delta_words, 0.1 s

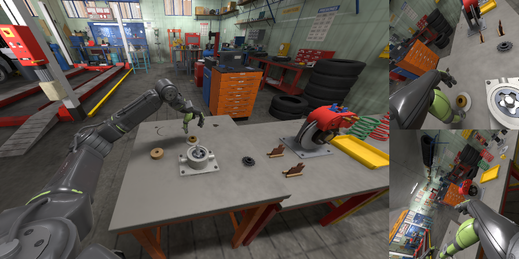R 458 145 44, -64 -7 76, 74 19 64, 96, tips 15 -12 123, 21 106 124, 4 106 125, -13 107 122, -28 104 102. L -5 347 495, 1 100 0, -77 1 -64, 66, tips 15 -6 124, 24 -87 125, 6 -87 125, -10 -41 66, -21 -39 60. Base. Head 23 36. Camera 466, 0 59 81, 100 0 0

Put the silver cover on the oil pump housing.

R right 0 L left 5 down 40 away 29 ccw 7 close 1t500500500i500500500m500500500r500500499l500500500 B500500500
